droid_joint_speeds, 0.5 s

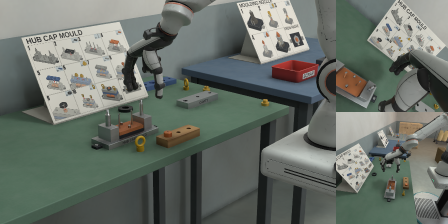R joints -22 7 115 -45 32 43, 617 170 128, 1 -5 -100, 100 -4 1, 96, tips 22 7 177, 34 124 178, 9 125 178, -14 57 93, -30 56 84. Torso joints 489. Base. Camera -550 1365 608, 63 -71 -32, -75 -67 -1

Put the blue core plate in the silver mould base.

[0.49, 0.13, -0.10, 0.61, -0.27, -0.79, 0.43, 0.000, 0.009, 0.000, 0.000, -0.011, 0.000, 0.000, -0.011, 0.000, 0.000, 0.000, 0.000, 0.000, 0.000, 0.000, 0.000, 0.000, 0.000, 0.000]
